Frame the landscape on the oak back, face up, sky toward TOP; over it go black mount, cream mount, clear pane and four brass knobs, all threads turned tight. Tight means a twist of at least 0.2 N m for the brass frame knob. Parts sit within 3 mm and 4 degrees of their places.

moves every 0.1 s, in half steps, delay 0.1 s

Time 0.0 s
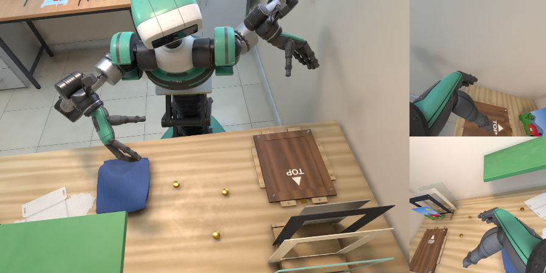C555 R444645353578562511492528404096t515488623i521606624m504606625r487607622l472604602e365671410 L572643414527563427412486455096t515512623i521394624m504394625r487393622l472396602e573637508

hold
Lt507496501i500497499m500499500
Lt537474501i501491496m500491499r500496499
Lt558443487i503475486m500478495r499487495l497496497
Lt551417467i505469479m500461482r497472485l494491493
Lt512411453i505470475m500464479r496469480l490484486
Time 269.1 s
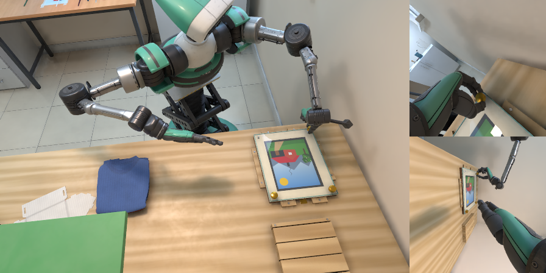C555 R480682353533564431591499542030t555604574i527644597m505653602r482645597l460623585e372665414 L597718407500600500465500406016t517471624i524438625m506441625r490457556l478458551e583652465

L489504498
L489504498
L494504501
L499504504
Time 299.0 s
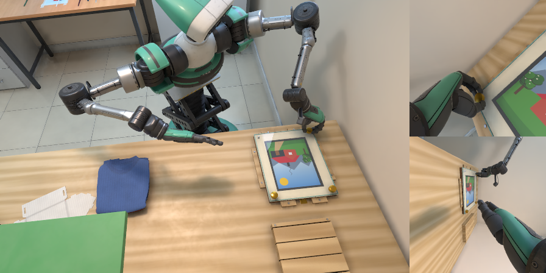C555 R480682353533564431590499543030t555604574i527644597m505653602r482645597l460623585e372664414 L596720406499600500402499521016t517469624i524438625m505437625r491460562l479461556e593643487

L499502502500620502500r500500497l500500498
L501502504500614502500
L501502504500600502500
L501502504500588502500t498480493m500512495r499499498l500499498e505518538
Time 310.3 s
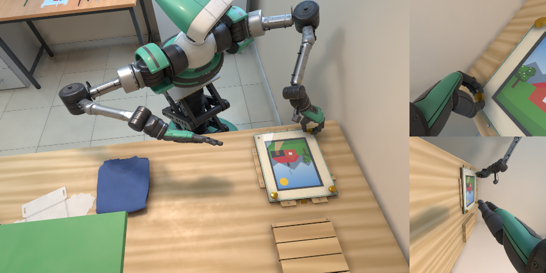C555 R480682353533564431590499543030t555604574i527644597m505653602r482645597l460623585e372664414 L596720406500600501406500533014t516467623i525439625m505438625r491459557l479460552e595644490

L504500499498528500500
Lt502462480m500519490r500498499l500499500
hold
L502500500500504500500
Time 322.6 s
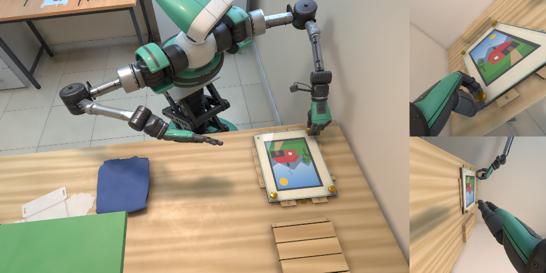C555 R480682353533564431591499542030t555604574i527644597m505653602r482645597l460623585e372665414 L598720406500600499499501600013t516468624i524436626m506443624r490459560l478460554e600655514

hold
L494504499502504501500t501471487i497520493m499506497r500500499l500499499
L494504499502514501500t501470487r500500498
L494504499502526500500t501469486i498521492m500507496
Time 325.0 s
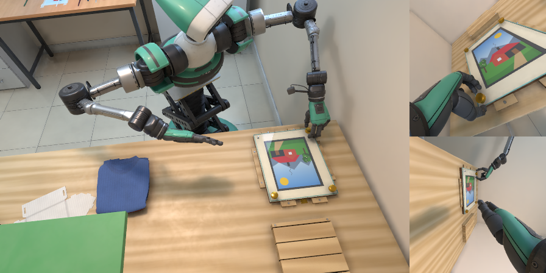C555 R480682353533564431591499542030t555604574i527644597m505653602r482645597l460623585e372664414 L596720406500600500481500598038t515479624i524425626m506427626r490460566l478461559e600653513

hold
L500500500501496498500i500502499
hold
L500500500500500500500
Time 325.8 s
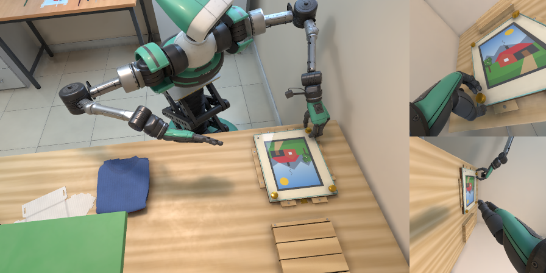C555 R480682353533564431591499542030t555604574i527644597m505653602r482645597l460623585e372664414 L597720406500600500469500595034t515478624i524429625m506429626r490460566l478461559e600652512

Lt500489500i500512500m500512500
L500502502500502500500t500501500i500505500m500506500
L500502500500502500500t500498499m500502499
Lt501482495i498507498m500508496r500500499l501500499
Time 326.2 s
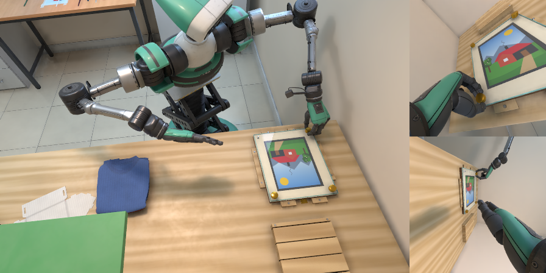C555 R480682353533564431591499542030t555604574i527644597m505653602r482645597l460623585e372664414 L597720406500600500471500596020t515474625i524438626m506439626r490460566l478461559e600652512

L500502502500502500500t504466487i497515495m499514493r500500497l501500497
L502502501t506455478i496521491m499520489
L502502501502502500500r500500497
L502502500502502500500i497522490m500520489r500500497l501500498
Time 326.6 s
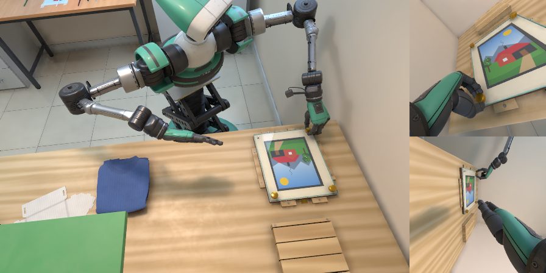C555 R480682353533564431591499542030t555604574i527644597m505653602r482645597l460623585e372664414 L597720406500600499472501596013t513470624i523439625m503445624r490460563l479461557e600652513

L504504499m504513493l501499498
L504504499500506500500t507461481i498521491m503511494r500500497l500500498
L498504499502530501500t506465484i495519493m499510495r500500497l500500498
L494504499504558501500t507470487i495517494m497507496l500500498
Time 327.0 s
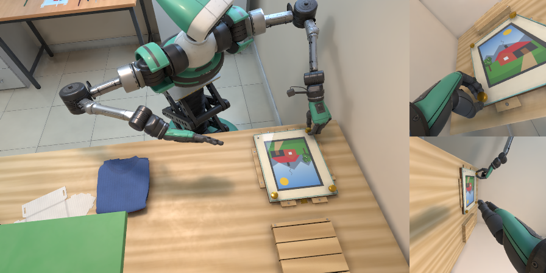C555 R481682353533564431590499543030t555604574i527644597m505653602r482645597l460623585e372664414 L598720406500600499476501597010t512468623i526439625m507447623r490460560l479460554e600653513

L495504497502568500500t507472489i495516494m499504498r500499497l500499498
L495504497500546500500t505474490i497516494m500502498l500499498
Lt503475491i497516495m500499500
Lt502476492i498516495r500499499l500499499
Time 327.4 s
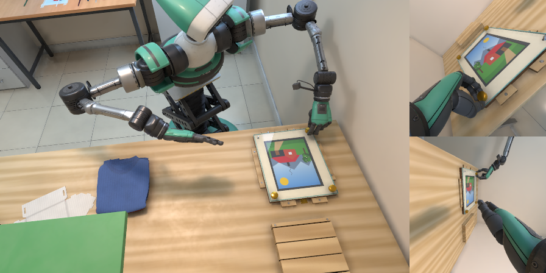C555 R480682353533564431591499543030t555604574i527644597m505653602r482645597l460623585e372664414 L598720406500600499511501599011t516469624i524436626m506449622r490459557l479460552e600656513

Lm500499501
Lt503484495i498511497
Lt503497499i499503499m501500500
L492504500502500500500t503502500i500499500m500499500r500501500l500501500
L492506500502498500500t503503500i500498500m500498500
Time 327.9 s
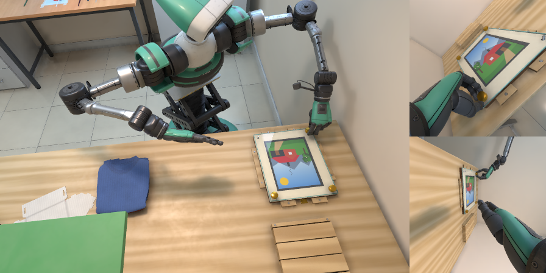C555 R480682353533564431591499542030t555604574i527644597m505653602r482645597l460623585e372664414 L598720406500600499512501599011t513468624i523436626m506449623r490458557l478459551e600656513

L492504500502498501500t502503500i500497500m500497500
L492504502502498501500t502503500i500496500m500496500
L494504499502498500500t502505500i500492500m500488501r500500502l501500502
L494504499502498500500t501508500i501487500m500478502r500499504l500499504
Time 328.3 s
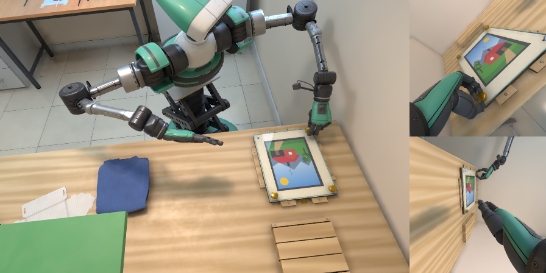C555 R480682353533564431591499542030t555604574i527644597m505653602r482645597l460623585e372664414 L598720406500600500510500600017t515472624i523435625m506447622r490459557l478460551e600656513

L494504499500498500500t500506500i501486500m501476502r500500505l500501504
L498504500500498500500i501488500m501488502l500501502
L500502500500494500500i501492500m500499501l501502503
L498500499502478500500i500495501r500500502l501501503
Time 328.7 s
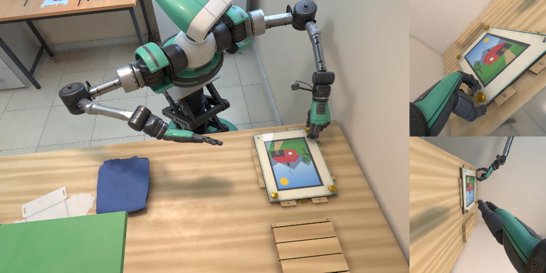C555 R480682353533564431591499542030t555604574i527644597m505653602r482645597l460623585e372664414 L597720406500600500508501600040t516479624i524423624m507424625r491459562l478460555e600656513

L496498499502462500500m500503501
L496498501501450498500i500502501m500502501r500500502l500500502
L498500500500448498500i500503500m500501500r499500502
L500500498500466500500i500505500l500500501
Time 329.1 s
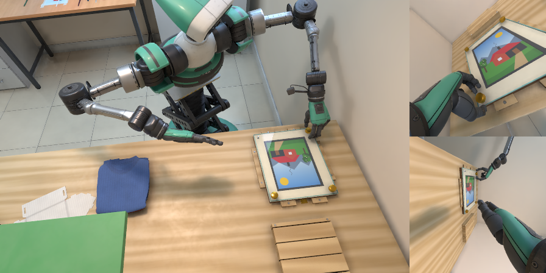C555 R480682353533564431591499542030t555604574i527644597m505653602r482645597l460623585e372664414 L596720406500600500480500598040t515479624i524420626m506428626r491459564l479461558e600654513

L501500498500486500500i499504500r500500502l500500501
L500500500i499504500
hold
Lt500498500i500504500m500503500
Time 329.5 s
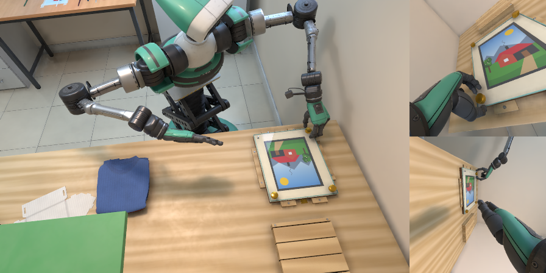C555 R480682353533564431591499542030t555604574i527644597m505653602r482645597l460623585e372664414 L596720406500600500469500595038t515479624i523425625m506428625r490459566l478461559e600653512

Lt500492500i500508500m500508500
L502500501500502500500t500489500i500512500m500511500
Lt500490500i500513500m500512500
L500502500500502500500t499502500m500505500
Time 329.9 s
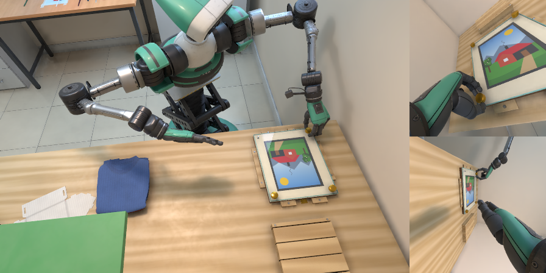C555 R480682353533564431591499542030t555604574i527644597m505653602r482645597l460623585e372664414 L597720406500600500470500595023t516473624i524434626m506437625r490459566l478461560e600653512

L500502500i500506500m501500500
L500502500500502500500t500488497i499505498m500505498r500500499
L500504502t503471491i498512495m499512494r500500497l501499498
L500504502500502500500t505458481i497520491m498519490
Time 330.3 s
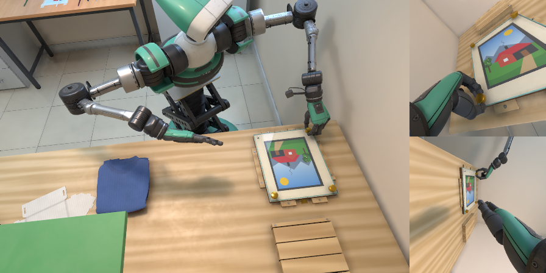C555 R480682353533564431591499542030t555604574i527644597m505653602r482645597l460623585e372664414 L597720406500600500471500596019t515473624i524439626m507440625r490459566l478461560e600653513

Lt506458479i496521490m499519489r500500497l501499497
L500502500502502501500t506458479i495523490m501518491r500500497
L501502498502504501500i495525488m503510495l500500498
L504504499502510500500i499524490r500500497l500500498
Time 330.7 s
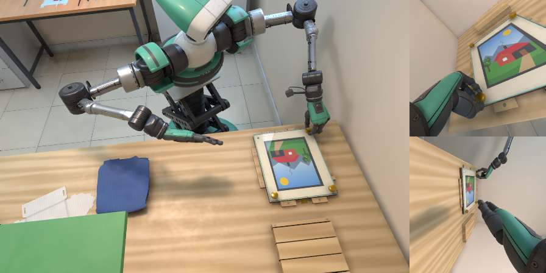C555 R480682353533564431591499542030t555604574i527644597m505653602r482645597l460623585e372664414 L597720406500600500473500596012t513469624i519437625m501448622r490459562l479460556e600653513

L504504499502534500500l500500498
L502504500502562500500t506462481i501523491m503508495r499500497l500499498
L501504498500564500500t504465484i503522492m503506496l500499498
L499504496500538500500t500467485i502522492m503504497r500499497l500499498
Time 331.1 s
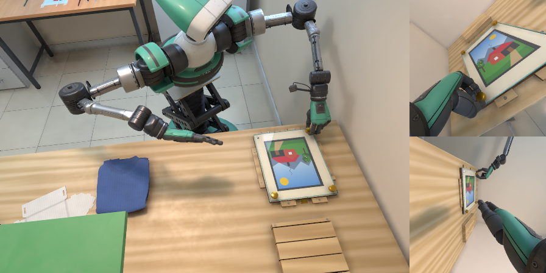C555 R480682353533564431591499543030t555604574i527644597m505653602r482645597l460623585e372664414 L598720407500600499502501600010t518468624i521436626m504451621r490459559l479460554e600655514

Lt498469487i498521493m501499501r500499498l500499498
Lt496471487i496519493m501495503l500499498
Lt496473489i497519494m501494504r500499499
Lt497483495i498512497m500497502
Lt500497499i500502499m500499500r500500501l500500501
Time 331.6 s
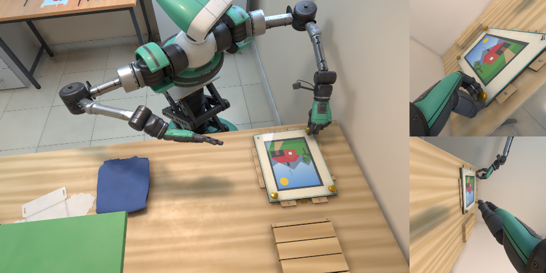C555 R480682353533564431591499543030t555604574i527644597m505653602r482645597l460623585e372664414 L598720406500600499512501599010t518468624i524435626m505452621r490458556l478458551e600657513

L493506498502500501500t501501500i500500499r500501501
L493506498502498501500t501501500i500499500m500498500
Lt501501500i500498501m500496501
L492504500502498500500t500501499i500496500m500495501
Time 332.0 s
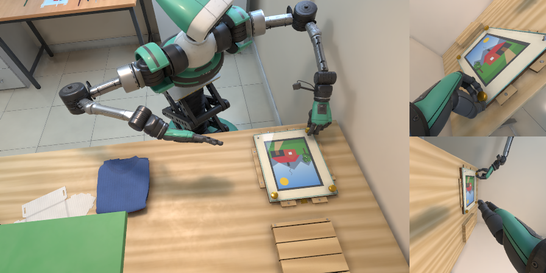C555 R480682353533564431591499542030t555604574i527644597m505653602r482645597l460623585e372664414 L598720406500600499510501599012t518472624i524436625m505453619r490459557l478458552e600657513

Lt499506500i500491500m500483504r500500502l500500501
L494504499502498500500t498509500i500487499m501476505r500500504l501503503
Lt498507501i500487500m501470507r500501503l501503504
L496504499500498500500t498503500i500489500m502478503r500501506l500501503
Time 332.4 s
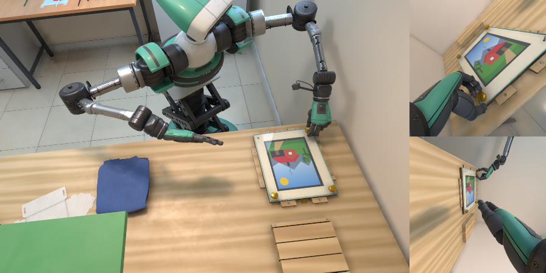C555 R480682353533564431591499542030t555604574i527644597m505653602r482645597l460623585e372664414 L598720406500600500509500600026t517476624i524430625m505440622r490459559l478459553e600656513

L498502499500486500500m501495501l500500502
L496498501500462500500t499499500m500503500l501500502e498480499
L494496499502438500500i500499500m500506500r500500502l501500502e498482499
L496496499502422500500i500501500
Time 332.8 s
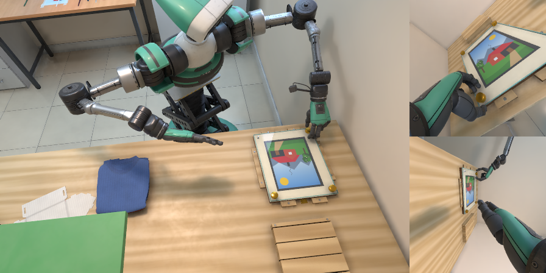C555 R480682353533564431591499542030t555604574i527644597m505653602r482645597l460623585e372664414 L597720406500600500491500600042t516479624i524419625m506425625r490460565l479461557e600655513

L500494498500414498500i500505500l500500502
L500494498500404498500i500507501
L499494496500396498500i500507501
L499496496500392498500i500504500
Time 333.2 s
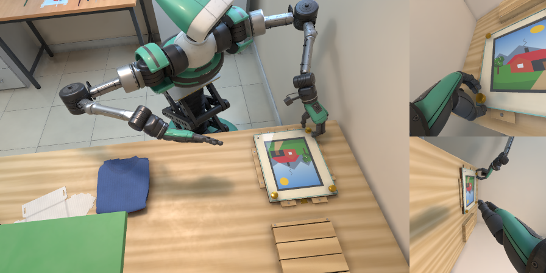C555 R480682353533564431591499542030t555604574i527644597m505653602r482645597l460623585e372664414 L596719406499600500432499574038t515479624i524425626m507428625r490460566l479461559e600652508

L500498498499392496500e483488403
L500500498501392498500
L500502500501392498500e467490397
L498502500502392500500
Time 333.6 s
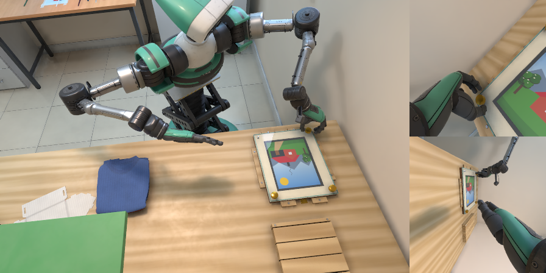C555 R480682353533564431591499542030t555604574i527644597m505653602r482645597l460623585e372665413 L597719406500600499400500505036t515479624i524428625m507428625r490460566l479461559e596651490

L498500500502402500500
L496504501502440500500e479508456
L498502500500478500500
hold
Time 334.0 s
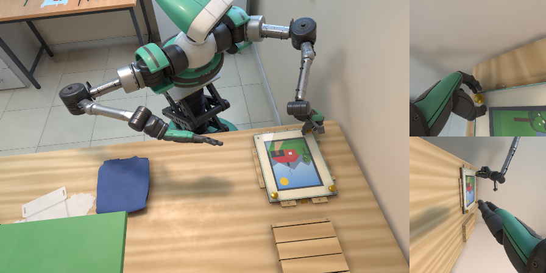C555 R480682353533564431591499542030t555604574i527644597m505653602r482645597l460623585e372665414 L597720406500600500413500451036t515479624i524428625m507428625r490460566l479461559e590652475

hold
Lt500497500i500503500m500502500
L500500500500502500500t500491500i500508500m500508500
Lt500488500i500511500m500511500
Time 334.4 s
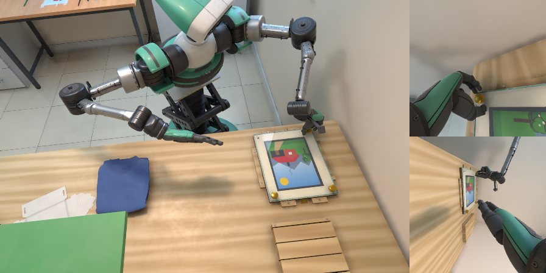C555 R480682353533564431591499542030t555604574i527644597m505653602r482645597l460623585e372665414 L597720406500600500413500451034t515478624i524429625m507429625r490460566l479461559e590651474

L500500500500502500500t500488500i500512500m500511500
L500500500500504500500t500497499i500501500m500501500
Lt502482493i499505497m499507496r500499498l500500498
Lt503468485i498511494m499514492r500500497
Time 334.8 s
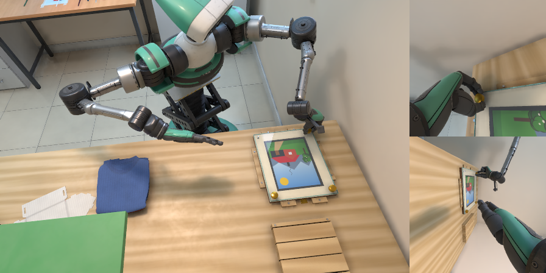C555 R480682353533564431591499542030t555604574i527644597m505653602r482645597l460623585e372665414 L597720406500600500412500453019t515471625i524438626m507435626r490460566l479461559e590651475

L500500502500502500500t503472488i498511495m499513493l501500497
Lt503471487i498511496m499515493r500500497
Lt503467484i498513495m499517492r500500497l501499498
L501496504500502500500t503464481i498515494m499518491l501500498
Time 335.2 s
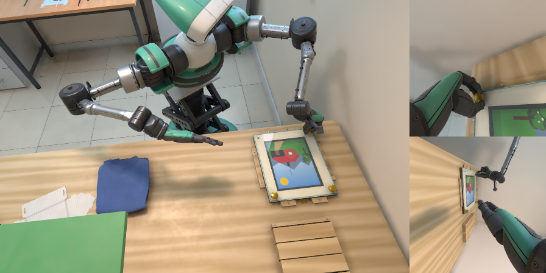C555 R480682353533564431591499542030t555604574i527644597m505653602r482645597l460623585e372665414 L596720405500600500411500454015t517467623i523439624m506436624r491460562l479461556e590651475

L501498504500508500500r500500497l500500498
L501498504500544500500l500500498
L501498504502576501500r500500497l500500498
L501496506500560500500
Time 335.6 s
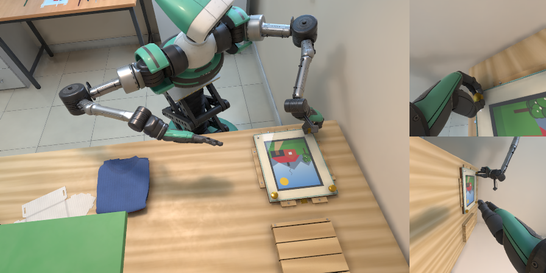C555 R480682353533564431591499542030t555604574i527644597m505653602r482645597l460623585e372665414 L596721405500600500404500474012t518466623i525441623m505436624r491460559l479460554e591651478

L503496505500526500500t499467482m501518491r499499498l500499498
hold
Lt495467483m501517492
L502496501500502500500r500498499l500499499
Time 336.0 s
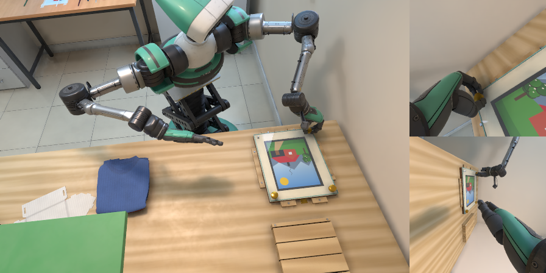C555 R480682353533564431591499542030t555604574i527644597m505653602r482645597l460623585e372665414 L596721406500600501400500493011t522465623i525441623m506437624r490459557l479459552e594650484

L502496501500516500500
L503496503498528500500e506490523
L501496504498522500500t493467482i496513495r500499499
hold
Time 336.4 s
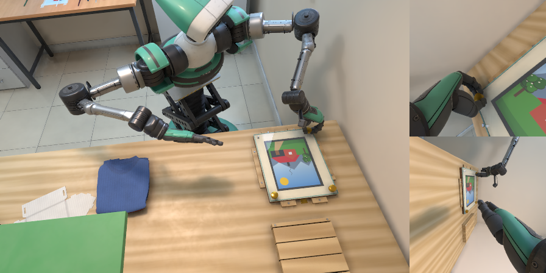C555 R480682353533564431591499542030t555604574i527644597m505653602r482645597l460623585e372664414 L596720406500600500400500504011t523465623i525441623m506437624r490458556l478459551e595650486

hold
L500496502t490467482
L500496502500504500500
L501496506502514500500
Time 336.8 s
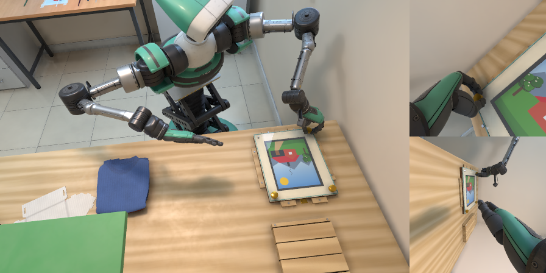C555 R480682353533564431591499542030t555604574i527644597m505653602r482645597l460623585e372664414 L596721405500600500400500507010t520465622i522442623m508436624r490457556l478459551e595649487

L502496510500524500500t493468483i499509496
L503496512500518502500
L503496512
hold
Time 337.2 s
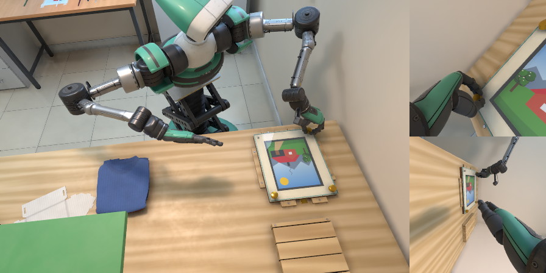C555 R480682353533564431591499542030t555604574i527644597m505653602r482645597l460623585e372664414 L596720404500600500402500518009t519464622i522443623m508436624r490457556l478459551e596649489

hold
Lt497477490i500507497m498515493
L503496512500498500500t497492497i500502499m499505498
Lt500501500i500499500m500499500
L502496510500498500500i499499500
L502498510502496500500t498501500i499499500m500498500
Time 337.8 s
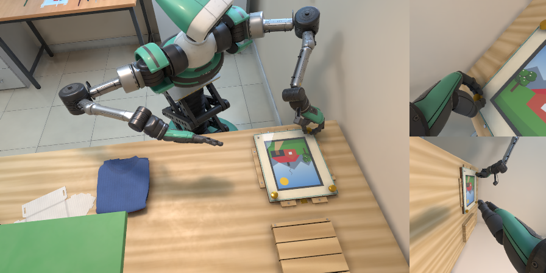C555 R480682353533564431591499542030t555604574i527644597m505653602r482645597l460623585e372664414 L596720405500600500402500518012t521465623i523442623m507435624r490457556l478459551e596649489

Lt497501500i499499500m500498500
L501498506500496500500t495506500i500495500m500494500r500501502l500501501
Lt493511500i500489501m500493500r500503503l501502503
L501498504500496500500t492512500i501486501m499496500r500502506l500502505
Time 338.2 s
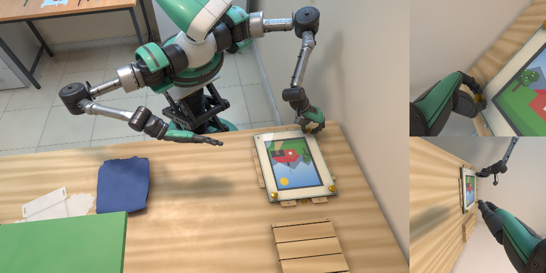C555 R480682353533564431591499543030t555604574i527644597m505653602r482645597l460623585e372664414 L596720406500600500401500515019t522469623i522438624m508432624r490458556l478459551e596649489

L500500502500490500500t494508501i501491502m499499501r500501504
L500498498500456500500t498502501i501498501m499500501r500500503
L499496496500426500500t501499501r500499504l500499503e478506435
L497496497500442500500
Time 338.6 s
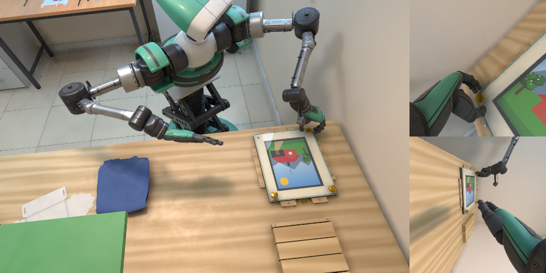C555 R480682353533564431591499543030t555604574i527644597m505653602r482645597l460623585e372664414 L597720406500600500400500501039t514481624i524426626m507428625r490460561l478461556e595650486

L498498499502476500500t501499500l501500502
Lr500500502l501500501
hold
L500500500t500498500i500503500m500503500r500501501l500501501
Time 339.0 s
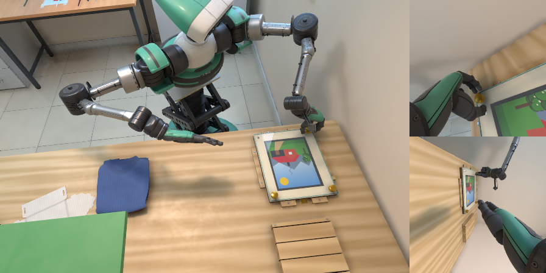C555 R480682353533564431591499542030t555604574i527644597m505653602r482645597l460623585e372665413 L596720405500600501403500475036t515479624i524427626m506428625r490459565l478460558e592650480

L500500500t500492500i500509500m500509500
L500500502t500489500i500513500m500512500
L501500504498502500500t500489500i500512500m500512500
Lt500491500i500506499m500500499
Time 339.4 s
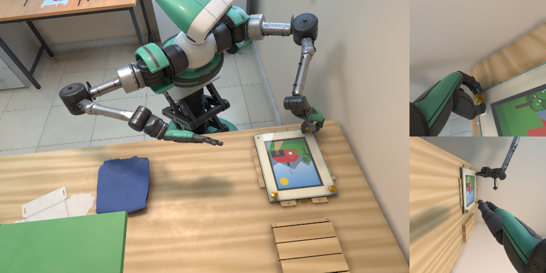C555 R480682353533564431591499542030t555604574i527644597m505653602r482645597l460623585e372665414 L596720406500600501403500476023t515473624i524435626m506435626r490460566l478461559e592650480

L499500502500502500500t500493498i499504499m500505498
Lt502476491i497511495m499512494r500500498l501499498
L499500504500502500500t502472488i497515494m499517493r500500497
L499500504500504500500t503468486i497518493m499518492l501499497
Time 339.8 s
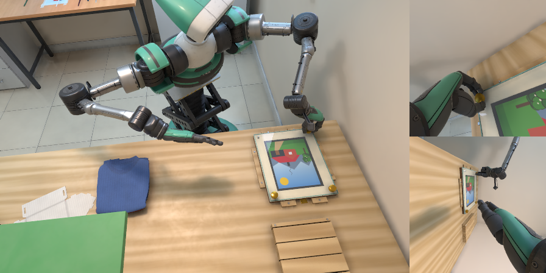C555 R480682353533564431591499542030t555604574i527644597m505653602r482645597l460623585e372665414 L596720406500600500403500477018t516470625i524438626m507436626r490460566l479461559e593650480

Lt503464482i497520491m499519490r500500497
L497498505t503461479i496522490m498521489r500500497l500500498
L498498507500502500500l500500498
L499498506500510500500t502462480r500500497l500500498
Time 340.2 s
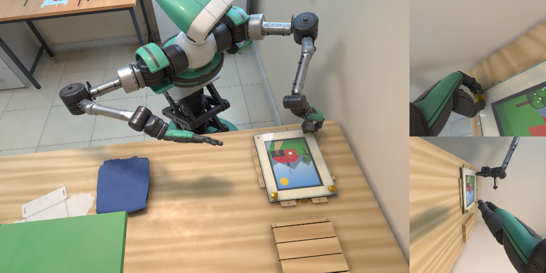C555 R480682353533564431591499542030t555604574i527644597m505653602r482645597l460623585e372665414 L596720406500600500402500479015t518468624i525439625m505438625r490460562l479460556e593650481

L502498508500544502500t501463480i496523490l500499498
L504498507500576502500t499464481m505515492r500500497l500499498e521488567
L506498507500560500500t497466482l500499498e515492554
L505498505500526500500t493469484i491519491r499499498l500499498
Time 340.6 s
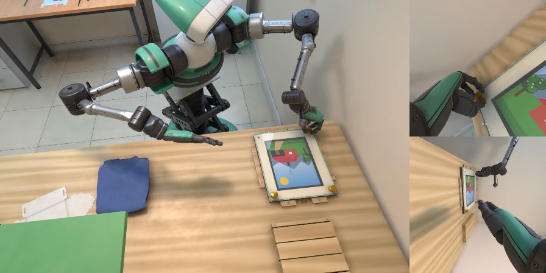C555 R480682353533564431591499543030t555604574i527644597m505653602r482645597l460623585e372665414 L596720407500600500400500507008t523465623i530441625m500442624r491460559l479459553e595649488

Lt490471485i490517492
Lt489473487i490517493m504514493l500499499
L503498503500504500500t488474488i492517493m504513493r500499499
L503498505500516500500t488475488
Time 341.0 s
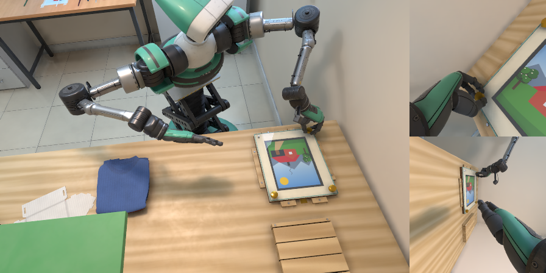C555 R480682353533564431591499542030t555604574i527644597m505653602r482645597l460623585e372664414 L596720406500600500402500519010t524465623i527440625m503440625r490459557l478458551e596649491

L501498506500526500500t487474488i495517493m500514493r500498499
L501498506500522500500i495516493
Lt486472487i495517493
Lt491470486i495518492m500515493
